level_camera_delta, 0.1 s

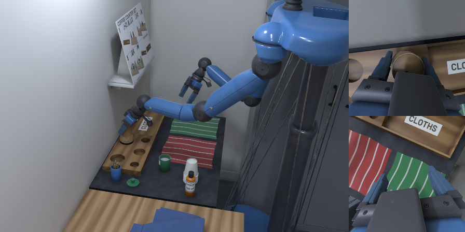R 102 919 1851, -44 88 -20, -41 0 91, 94. L -217 1000 1627, -46 85 24, 46 0 89, 65. Base. Camera 1101, 2 49 87, 100 -4 0

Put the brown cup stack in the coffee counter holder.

R500500500 L501503497500500500494 B500500500
